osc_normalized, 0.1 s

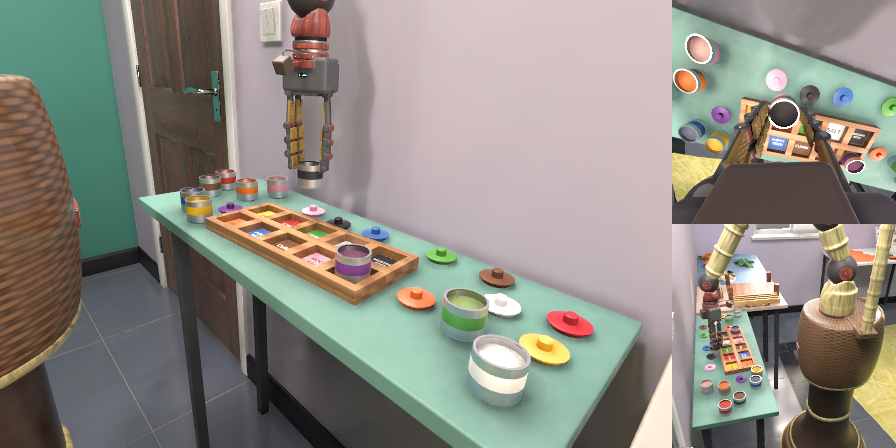R 587 -22 128, 2 2 -100, 44 -90 -1, 49. Camera 184 -646 275, 56 75 -35, 81 -59 4

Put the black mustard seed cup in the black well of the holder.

[-0.014, -0.151, 0.000, 0.000, 0.000, 0.000, 0.32]
